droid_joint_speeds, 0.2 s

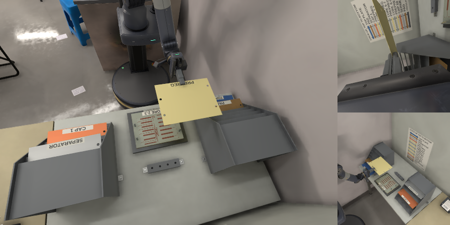R joints -18 47 103 20 -62 80, 654 123 243, 100 1 1, 1 0 -100, 0. Torso joints 524. Base. Camera 1041 -71 798, -42 17 -89, 22 97 8

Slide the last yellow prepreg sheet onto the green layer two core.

[0.50, 0.29, 0.06, -0.60, -0.27, 0.35, 1.00, 0.000, 0.000, 0.000, 0.00]
